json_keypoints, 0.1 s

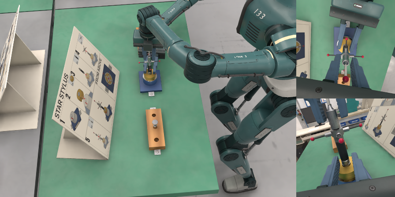R 491 2 70, 17 97 -15, 99 -17 0, 26. L 492 7 159, 0 0 -100, -99 16 0, 22. Base. Camera 536 1061 1310, -2 -59 -80, -100 6 -2
{"right": {"points": [470.9, -115.0, 87.2, 468.4, 5.9, 69.5, 514.1, -2.1, 69.7]}, "left": {"points": [491.6, 7.6, 278.8, 470.9, 10.8, 158.8, 512.3, 4.2, 158.8]}, "base": [0.0, 0.0, 0.000]}

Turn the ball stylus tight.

{"right": {"points": [470.3, -116.2, 81.2, 467.7, 4.3, 60.9, 513.5, -3.7, 60.8]}, "left": {"points": [492.6, 7.9, 277.8, 471.7, 10.7, 157.8, 513.3, 4.9, 157.8]}}
